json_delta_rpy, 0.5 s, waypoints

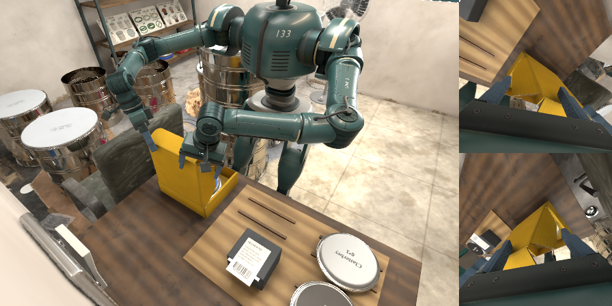R 512 -199 245, 0 30 -95, -44 -85 -27, 99. L 514 22 245, 2 -30 -95, 44 -85 28, 95. Base. Camera 866 411 763, -59 -46 -66, -59 81 -3

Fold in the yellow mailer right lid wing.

{"right": {"position": {"x": 0.3, "y": 19.5, "z": -0.9}, "rotation": {"roll": -0.3, "pitch": 3.0, "yaw": -7.5}, "grip": 0.74}, "left": {"position": {"x": -4.8, "y": -24.0, "z": -0.1}, "rotation": {"roll": 0.3, "pitch": 3.9, "yaw": 10.4}, "grip": 0.74}}
